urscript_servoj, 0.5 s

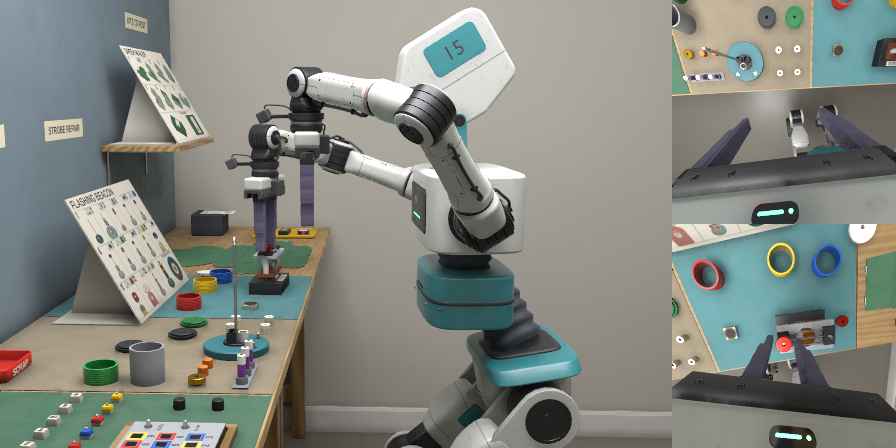R joints 108 31 -90 85 -75 101 -99, 493 -150 121, 0 0 -100, -42 -91 0, 41. L joints 147 36 -117 95 -46 98 -129, 397 193 242, 0 0 -100, 0 -100 0, 128. Torso joints 208. Base. Camera 414 1798 476, -5 -99 -15, -100 5 0
servoj([1.8912, 0.5384, -1.5634, 1.4882, -1.3062, 1.7589, -1.7326]) # right
rq_move(174) # right
servoj([2.5714, 0.6369, -2.0419, 1.6536, -0.7970, 1.7150, -2.2597]) # left
rq_move(0) # left
set_torso([0.208])
set_base([0.000, 0.000, 0.0000])

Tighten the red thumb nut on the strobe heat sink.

servoj([1.8571, 0.5347, -1.5136, 1.4860, -1.3388, 1.7926, -2.5705]) # right
rq_move(254) # right
servoj([2.5712, 0.6367, -2.0420, 1.6546, -0.7972, 1.7145, -2.2590]) # left
